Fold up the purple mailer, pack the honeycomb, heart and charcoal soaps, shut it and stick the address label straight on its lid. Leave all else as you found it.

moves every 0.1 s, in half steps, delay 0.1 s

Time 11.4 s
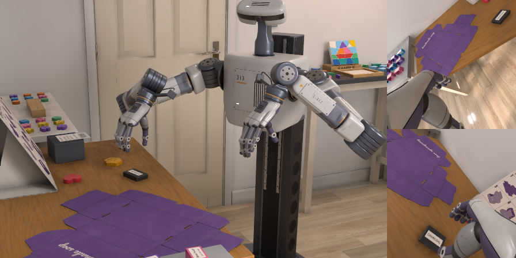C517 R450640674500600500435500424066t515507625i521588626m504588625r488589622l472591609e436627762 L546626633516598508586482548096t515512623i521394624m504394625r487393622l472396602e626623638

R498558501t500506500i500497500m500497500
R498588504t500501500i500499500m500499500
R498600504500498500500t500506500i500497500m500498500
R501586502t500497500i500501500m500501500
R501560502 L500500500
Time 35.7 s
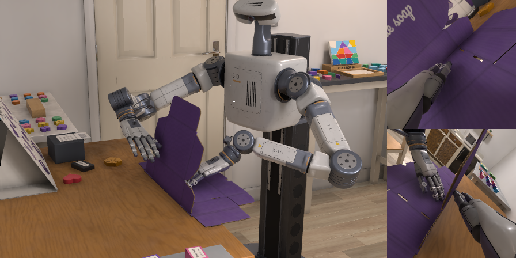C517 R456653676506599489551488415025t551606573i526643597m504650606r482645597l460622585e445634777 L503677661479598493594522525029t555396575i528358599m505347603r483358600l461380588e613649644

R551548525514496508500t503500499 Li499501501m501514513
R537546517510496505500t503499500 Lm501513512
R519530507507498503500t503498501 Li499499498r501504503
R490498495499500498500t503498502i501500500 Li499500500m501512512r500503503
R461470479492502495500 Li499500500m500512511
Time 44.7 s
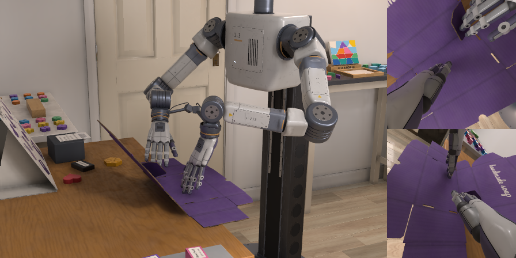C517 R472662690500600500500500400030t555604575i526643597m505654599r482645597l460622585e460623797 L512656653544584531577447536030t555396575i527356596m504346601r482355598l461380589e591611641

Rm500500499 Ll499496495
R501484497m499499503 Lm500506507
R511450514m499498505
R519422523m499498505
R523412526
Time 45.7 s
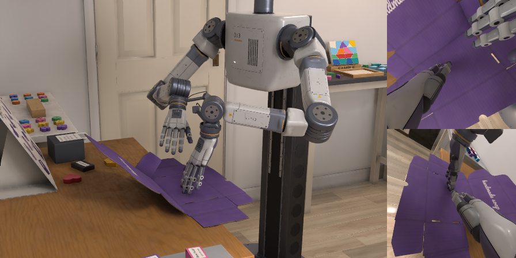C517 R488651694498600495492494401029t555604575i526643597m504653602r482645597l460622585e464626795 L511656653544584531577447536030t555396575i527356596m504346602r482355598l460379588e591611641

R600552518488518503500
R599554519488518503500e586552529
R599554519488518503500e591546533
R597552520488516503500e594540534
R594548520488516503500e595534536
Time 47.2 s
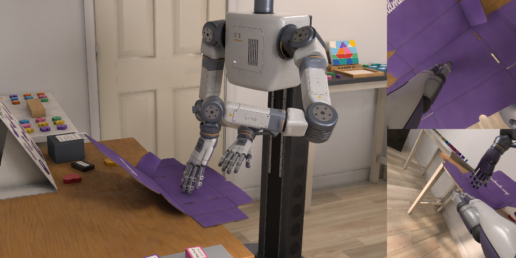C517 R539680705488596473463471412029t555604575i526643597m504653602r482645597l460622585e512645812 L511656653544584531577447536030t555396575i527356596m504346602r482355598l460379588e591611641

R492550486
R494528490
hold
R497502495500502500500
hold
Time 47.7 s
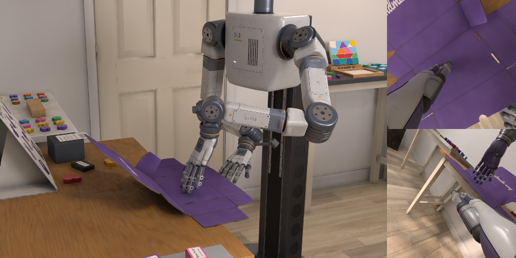C517 R539688703487595472461469413029t555604575i526643597m504653602r482645597l460622585e514646811 L511656653544584531577447536030t555396575i527356596m504347602r482355598l460379588e591611641

hold
R478500483
R458498470 Lm500507508
R445498461e465502474
R451496462
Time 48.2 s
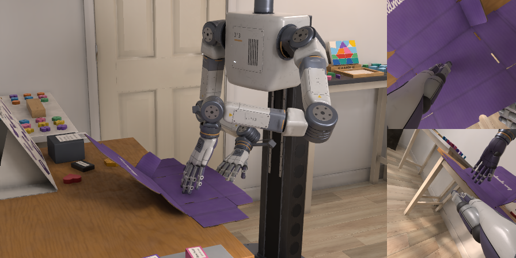C517 R534688700486595472460469414029t555604575i526643597m504653602r482645597l460622585e513646810 L511656653544584531577447536030t555396575i527356596m504346602r482355598l460379588e591611641

R474488469
R500476477 Lm500508507
R519462486503500498500
R521452489507500496500 Lm500507507
R514442492513500494500 Lm500508508
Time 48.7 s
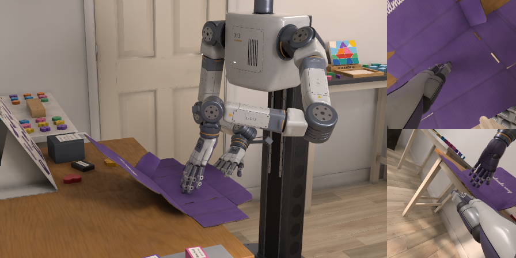C517 R532682695488595473460470413029t555604575i526643597m504653602r482645597l460621587e510647805 L511656653544584531577447536030t555396575i527356596m504346601r482355598l460379588e591612641

R502438492516500492500l500502498e502502466 Lm500508509
R491436489519498493500l500503497
R482440485521498492500
R475442482521498492500r500502498
R470442481519500493500r500502498
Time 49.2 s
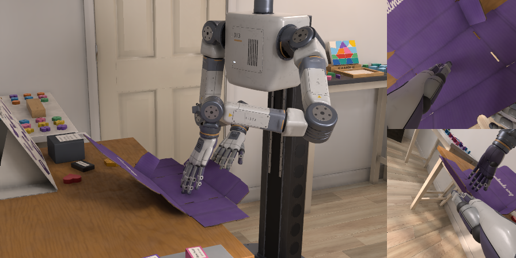C517 R532668694495599487458486410029t555604575i526643597m504653602r482644598l461620588e512647797 L511656653544584531577447536030t555396575i527356596m505346601r482355598l460379588e591612641

R460448480517500494500l499504495 Lm499509510
R450458476516500495500r500502497l499504495 Lm499510510
R445474475510498496500l499504495 L506522501m498510510
R439486474506500499500l499503497 Lm498510511
R438502475r498503496l499502498 Lm498512513
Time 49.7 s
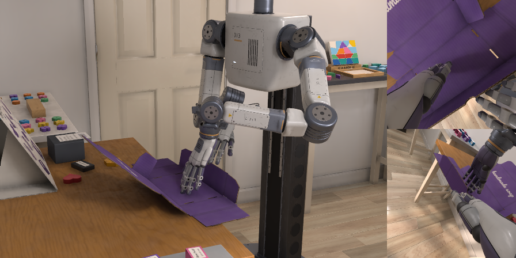C517 R523658690500600499459499409029t555604575i526643597m504653602r484643600l460624583e510646785 L511656653545584531577446535031t555396575i527356596m505344599r482355598l460379588e590612641

R436514476l500499502e463492492 Lm498513513
R437528478r496505495l500498502 Lm498514514
R442532482r495504495l500499501
R460526489r494503496l500499501 Lm497515515
R483512496r494499500
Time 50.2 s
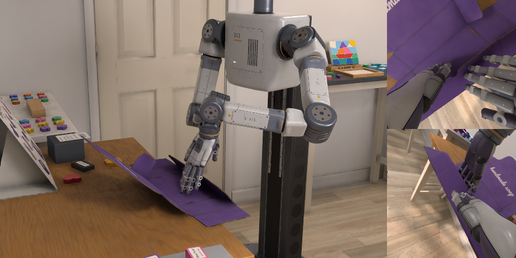C517 R510662686500600500459500409029t555604575i526643597m505653602r484646596l460623584e502644783 L511656653545584531577446535031t555396575i527356596m505344599r482355598l460379588e590612641

R518492506r495501497 Lm497516515
R548478513r496498501 Lm498516516
R571478520 Lm498517516
R578492525500500500500r498503495
R575518527493500504500r499505492 Lm498517516
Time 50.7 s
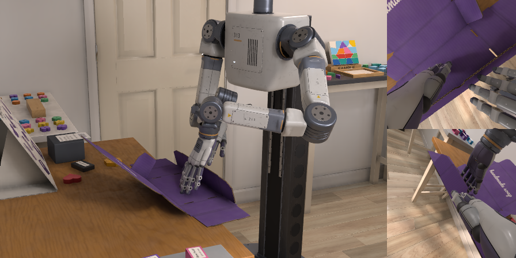C517 R519658689500600499458499409029t555604575i526643597m504653602r480641602l460623585e506645783 L511656653544584531577447535031t555396575i527356596m505345600r482355598l460379588e590612641

R563540527485500507500r500506491 Lm498518517
R535538535489498505500r502501499
R506524541496496500500r503500500e484502554
R483512548502494499500e469496552 Lm497519518
R472512554503492498500r501500500e463494558
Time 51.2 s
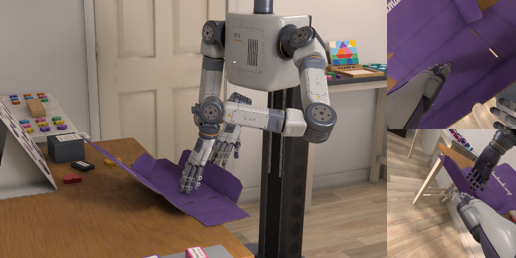C517 R529664697496600492460491409029t555604575i526643597m504653602r482643600l460623585e511647794 L511656653544584531577447535031t555396575i527356596m505345600r482355598l460379588e590612641

R464512564505490497500r500500499e456488569 Lm498520518
R461514566506490499500e451484573
R460514565506490499500r500500499
R464512560506488499500r500504495
R470508554508488498500 Lm498520518
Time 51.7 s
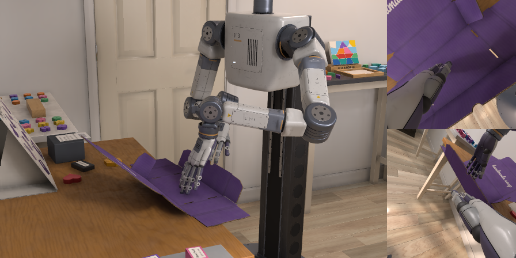C517 R521667713498600496467495406029t555604575i526643597m504653602r483639604l460623585e500644811 L510656653544584531577447535030t555396575i527356596m504346601r482355598l460379588e590612641

R473504547506490499500
R475502539505492497500
R476502529503492498500 Lm498521518
R482502516 Ll500501500
hold
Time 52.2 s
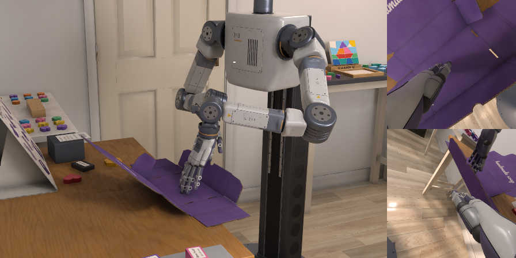C517 R514668724500600499475499403029t555604575i526643597m504653602r483641602l460623585e491638823 L510656653544584531577447535030t555396575i527356596m504346601r482355598l460379588e590612641

hold
Lm498521518l499496495
R499500498
R481498500502496499500 L517522504
R447492502502488499500 L523522507
R419486503500480500500 L524522509m497522518
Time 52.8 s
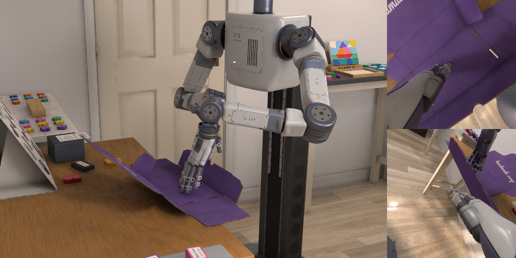C517 R513668724500600500476500403029t555604575i526643597m504653602r483641602l460623585e489636824 L510656653544584530577447535030t555396575i527356596m504346601r482355598l460380589e590611641

R408482500500476500500
R412482491500474500500
R415480477500472500500e418442489
R424480464501470497500r498504494 L515524502
R435482455500470493500 Lm499521518
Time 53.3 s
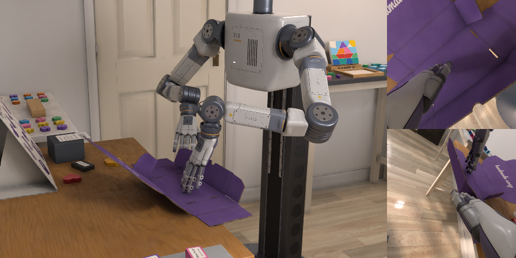C517 R493664723500600500496500400029t555604575i526643597m504653602r484641602l460623585e469624826 L512656654544584530577447535030t555396575i527356596m504347602r482355598l460380589e591612641

R448488450502472487500
R459492445502472485500r500503496
R471498441503472482500
R482502440504474483500m499502498
R494506445504474483500m499503497
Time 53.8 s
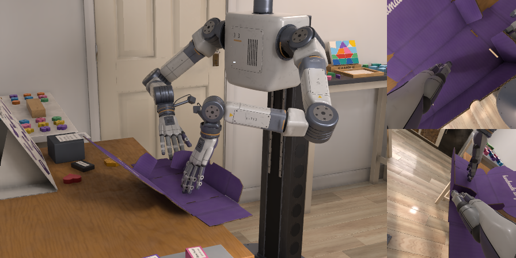C517 R481661712509600503522501402029t555604575i526643597m505652604r483642601l460623585e457616814 L512656654544584530577447535030t555396575i527356596m504346602r482355598l460380589e591611641

R504508449505472485500
R516514453506474482500m501500500
R530520458507476484500i501501499m501499501
R533522470506482487500 Lm499522519
R520514483i501501499
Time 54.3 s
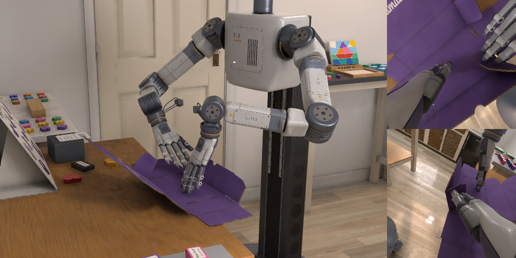C517 R484663701522597510542500409030t555604575i526643597m505654602r483642601l460623585e456618798 L512656654544584530577447535030t555396575i527356596m504347602r482355598l460380589e592611641

R496486493
R476448496502500499500
R464416494i501501499
R461406494 Lm498522518
R469424496i500499501
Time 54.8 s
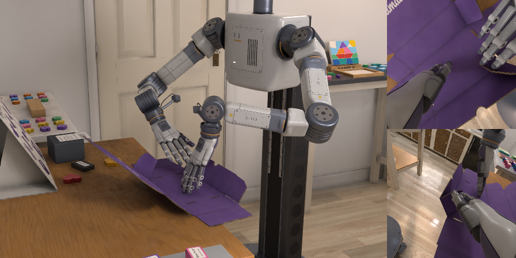C517 R483656698524596513546500411030t555604575i527644596m505653602r483642601l460623585e454616793 L512656653544584530577447535030t555396575i527356596m505347602r482355598l460380588e592611641

R482458497i499500500
Ri499500500
Ri500499500 Lm498521518
Ri500499501
hold
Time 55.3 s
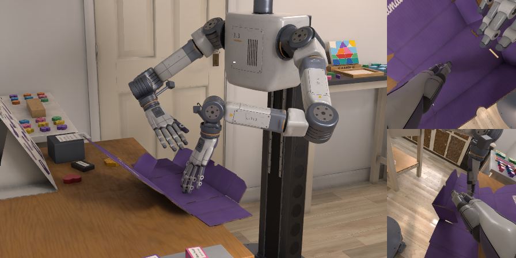C517 R479646698524596513546500411030t555604575i527644596m505653602r483642601l460623585e451612792 L512656653544585530577447535030t555396575i527356596m504347602r482355598l460380588e592612641

hold
R500504496
R499504494
hold
hold
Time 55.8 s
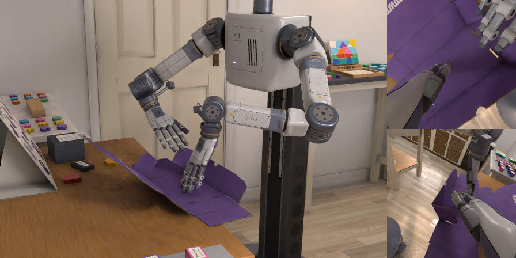C517 R479646698524596513546500411030t555604575i527644597m505653602r483642601l460623585e451612792 L512656653544584530577447535030t555396575i527356596m504347602r482355598l460380588e592612641

hold
R488500542500514504500
R478500586502526511500 Lm498522518
R477508620504532514500
R489518619503532512500 Lm497521517
R497532614503534512500
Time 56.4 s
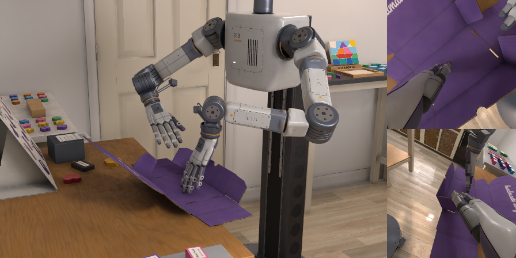C517 R476646711520597511534503406030t555604575i527644597m505653602r483642601l460623585e451609808 L512656653544585530577447535030t555396575i527356596m504347602r482355598l460380588e592612641

R505540612504536514500
R509546607504534514500
R511548601504532514500
R510548585503530512500
R509546572503526512500
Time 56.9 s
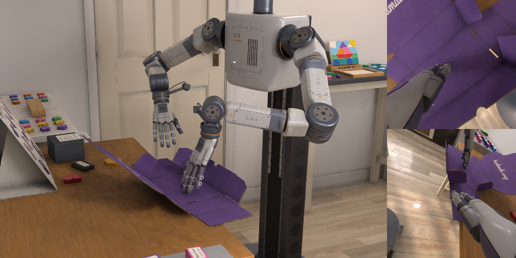C517 R476655739512599508505507400030t555604575i527644597m505653602r483642601l460623585e458600840 L512656654544584530577447535030t555396575i527356596m504347602r482355598l460380588e592612641

R508544556504522510500
R507542542502518508500
R506542525501516506500
R505542511501514506500
R507546493501516506500
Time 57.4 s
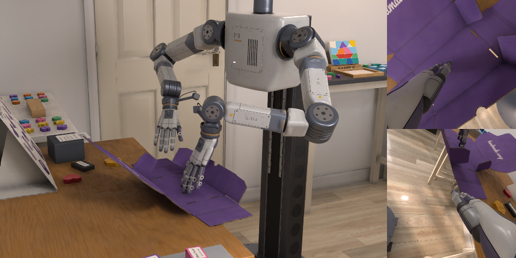C517 R478666752505600508486508401030t555604575i527644597m505653602r483642601l460623585e464595851 L512656654544584530577447535030t555396575i527356596m504347602r482355598l460380588e592612641

R509546480501514506500
R510532470502510503500e514554473
R507514465
R506502464
R507500465
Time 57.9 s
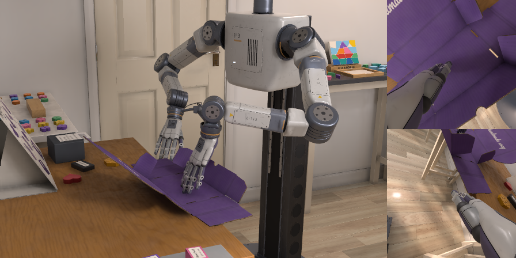C517 R480674748502600508476509403030t555604575i527644597m505653602r483642601l460623585e468606847 L512656654544584530577447535030t555396575i527356596m504347602r482355598l460380588e591612641

R504500476 Lm499520518
hold
R500500496m501502498
Lm499520517
Lm498519516
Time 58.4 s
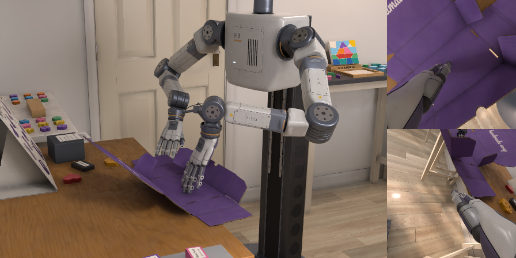C517 R481674744502600508476509403030t555604575i527644597m504653602r483642601l460623585e468610843 L512656653544584530577447535030t555396575i527356596m505347602r482355598l460380588e592611641

Rm501501499r500499500
Rm500499500 Lm499520516
R499500498
Rr499505494
Rm499500500
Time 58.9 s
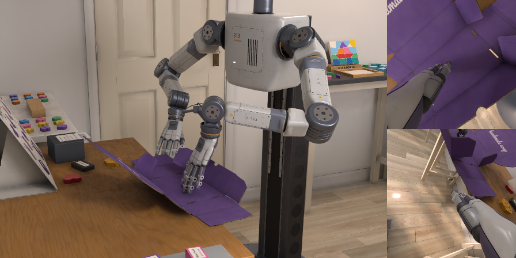C517 R481674744502600508476509403029t555604575i527644597m505652603r483639605l460623585e468610843 L512656653544584530577447535030t555396575i527356596m504347602r482355598l460379588e592612641

Rm499499501 Lm499520517
hold
Rm500501499 Lm498521518
R492482498500492500500
R481452495500480500500m500500501
R470430490500468500500m500500501 Lm498520518
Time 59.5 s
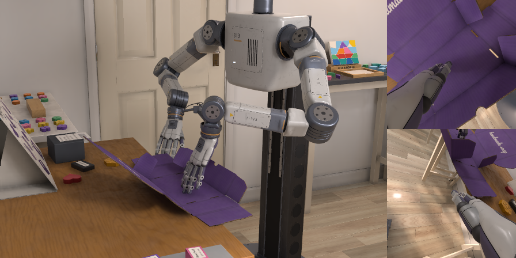C517 R480672744502600508479509403029t555604575i527644597m504652603r483641602l460623585e467609844 L512656654544584530577447535030t555396575i527356596m504347602r482355598l460379588e592612641

R469424479500462500500m500501499
R470432469500460500500m501502497
R471438457500458500500 Lm499520517
R476448449500458500500m500503497 Lm499519517
R483454445500460500500m500502498
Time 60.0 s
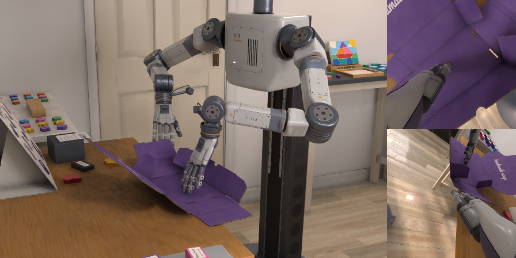C517 R473655738499600508512509401029t555604575i527644597m505653603r483641602l460623585e457600839 L512656654544584530577447535030t555396575i527356596m504347602r482355598l460379588e592612641

R487460445502460499500 Ll500498497
R489460444502460499500 Lm499518516
R494462440500464500500m500502498 Lm499520516
R504464434500470500500
R518468426499480498500 Lm499519516
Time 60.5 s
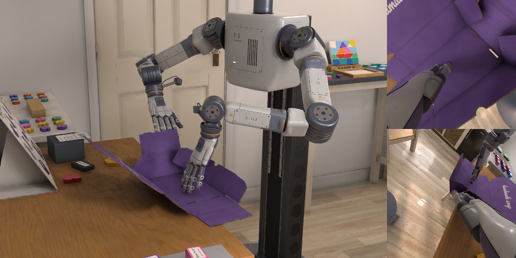C517 R470645725496600508543509410030t555604575i527644597m504653603r483642602l460623585e450602824 L512656654544584530577447535030t555396575i527356596m504347602r482355598l461380588e592611641

R534476418496490498500m501503497
R542494416491498496500m501502498
R545514416483500492500m501500499
R535508431482500490500m501498501
R520476460m500501498
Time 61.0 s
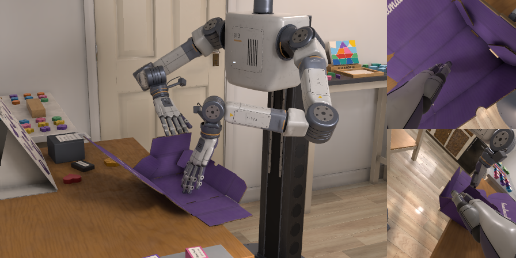C517 R479643705500600500549500413029t555604575i527644597m505652603r483642602l460623585e449608804 L512656653544584530577447535030t555396575i527356596m505347602r482355598l461380588e592611641

R505442481m500504495
R499430491m500503496
R497444499504508500500m500502498 L508524509
R497470511511522503500 L496524517m498519517
R497492523517534504500m499499502r500503496 L484524524
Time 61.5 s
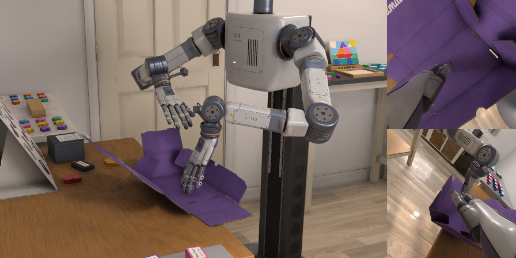C517 R481630702501600498546498411031t555604575i527644597m505655599r483642602l460623585e448606799 L511656654544585530577447535030t555396575i527356596m503347602r482355598l461380588e591612641

R499500524518538503500 L477524528m502518516
R496502521518538503500 L476526529m504515513
R496502517517538504500m500499501 L473528533m508514512r501501501
R495502515518538506500 L475504527m513511511e449498505
R496502512518538503500 L478460518m516508508r503500500
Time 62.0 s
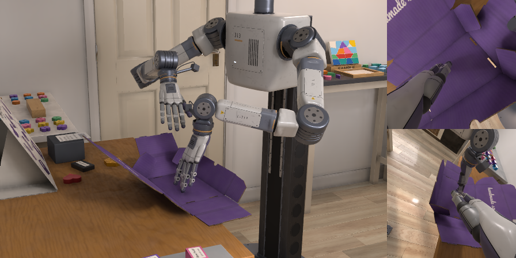C517 R481630709499599513516513402030t555604575i527644597m504653602r483642602l460623585e447605798 L505655658543585530576448539025t555396575i527356596m490356610r479356598l461380588e584613642

R495502508515530502500 L484440505m515508507r502499499
R499500506508516502500 L489450497m506495496
Lm500488490
Lm498488490
R502500499500500500500 Lm498492492
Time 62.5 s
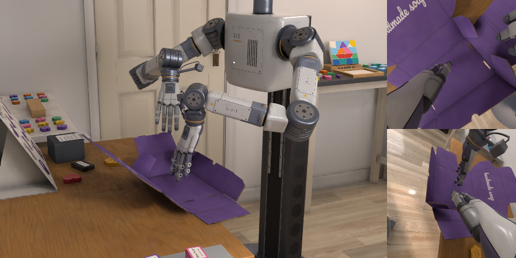C517 R481630711500598521499521402030t555604575i527644597m504653602r483642602l460623585e446605795 L503647660550580534573440533026t555396575i527356596m506355610r482355597l461379588e577610641

R499502498 Lm499494493
hold
hold
hold
R501502502
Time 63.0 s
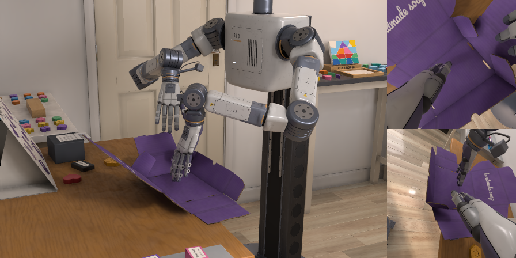C517 R481630711500598521498521402030t555604575i527644597m504653602r483642602l460623585e446605794 L503647660550579534573440533030t555396575i527356596m504347602r482355597l461379588e577610641

R501502502
hold
hold
Le500510507
Le496528521
Le491542536
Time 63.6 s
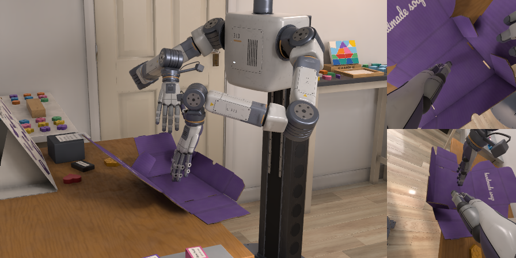C517 R481630711500598521499521402030t555604575i527644597m504653602r483642602l460623585e446605795 L502647660550579534573440533030t555396575i527356596m504347602r482355597l461379588e577610641

Le488548542
Le485546544
Le487536536
hold
hold
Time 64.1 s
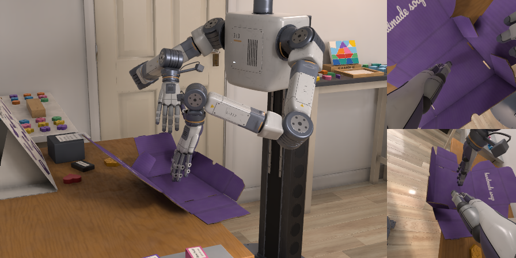C517 R481630711500598521499521402030t555604575i527644597m504653602r483642602l460623585e447605795 L503647660550579534573440533030t555396575i527356596m504347602r482355597l461379588e574620651

hold
L502500499
R502500496500498500500 L505500497500498500500 B500500497
R506500491 L512500493500496500500 B500500493
R509500485500496500500 L519500488500496500500 B500500488
R512500481500494500500 L524500485500494500500 B500500485
R514500477500492500500 L529500482500492500500 B500500481
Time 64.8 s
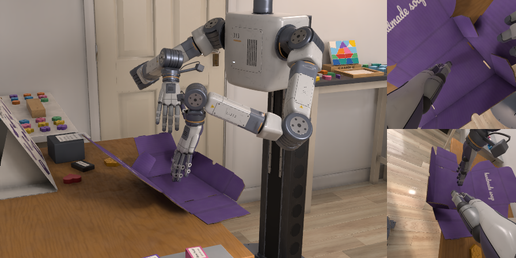C517 R481630711500598521498521402030t555604575i527644597m504653602r483642602l460623585e447605795 L503647660550580534573440533030t555396575i527356596m504347602r482355597l461379588e574621651

R517502473500490500500 L531500481500492500500 B500500480
R517502473500492500500 L531500481500492500500 B500500480
R516500476500492500500 L529502482500492500500 B500500481
R514500480500494500500 L525500483500492500500 B500500483
R509500485500494500500 L518500487 B500500488
